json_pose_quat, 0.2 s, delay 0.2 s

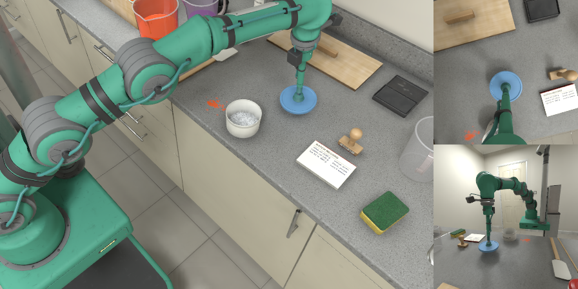R 248 751 46, 3 12 -99, 100 -7 2, 0. Camera 622 67 816, -43 42 -80, 69 72 0
{"arm": {"position": [0.248, 0.751, 0.046], "rotation": [0.034, -0.729, -0.682, -0.055], "gripper": 0.000}}

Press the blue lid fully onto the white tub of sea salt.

{"arm": {"position": [0.244, 0.740, 0.081], "rotation": [0.070, -0.724, -0.677, -0.108]}}
